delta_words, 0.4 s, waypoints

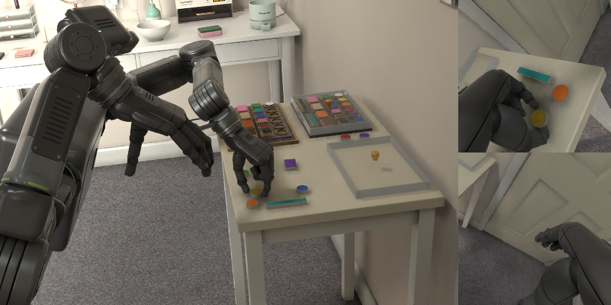R -130 422 835, 0 100 0, 100 0 2, 96, tips 15 -12 123, 21 106 124, 4 106 125, -13 107 122, -28 104 102. L 4 669 1178, 1 100 -1, -87 2 49, 18, tips 15 -24 125, 15 -70 126, 7 -43 74, -10 -41 66, -22 -39 59. Base. Camera 684, -4 44 90, 100 8 0

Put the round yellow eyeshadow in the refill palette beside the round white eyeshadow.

R right 0 tipaway 0 L right 0 close 18t500495500i500510499m500500500r500500500l500500500 B500500500
